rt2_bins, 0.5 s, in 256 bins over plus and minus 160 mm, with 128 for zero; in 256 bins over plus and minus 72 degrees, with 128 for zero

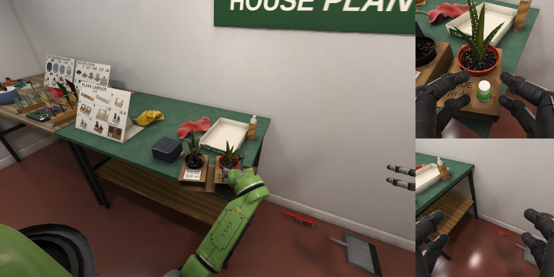R 714 -324 1137, 77 41 -50, 47 -88 0, 106, tips 19 -61 147, 18 61 147, -18 61 146, -18 -61 147. L 664 174 976, 75 38 -54, 46 -89 0, 40, tips 18 28 146, 18 -28 146, -18 -28 146, -18 28 146. Base. Head 26 35. Camera 114 37 1530, 74 35 -57, 43 -90 0

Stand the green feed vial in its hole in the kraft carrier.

0 128 128 128 128 128 128 40 128 128 128 128 128 128 128 128 128 128 128 128 83 105 169 128 128 128 175 128 128 128 128 128 128 128 128 128 128 128 128 128 128 128 128 128
